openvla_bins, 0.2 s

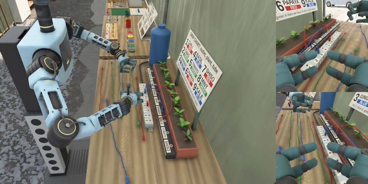R -25 16 1159, 23 -24 94, 97 6 -22, 17, tips 19 -16 109, 19 17 109, -19 16 109, -19 -17 109. L -39 -142 1374, 58 74 -34, -79 40 -47, 17, tips 19 16 109, 19 -16 109, -19 -17 109, -19 16 109. Base. Camera 926, 3 -77 -63

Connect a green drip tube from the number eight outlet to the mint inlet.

111 133 137 96 108 110 39 128 128 128 128 128 128 128 128 128 128 128 128 114 112 156 149 146 151 38 128 128 128 128 128 128 128 128 128 128 128 128 128 128 128
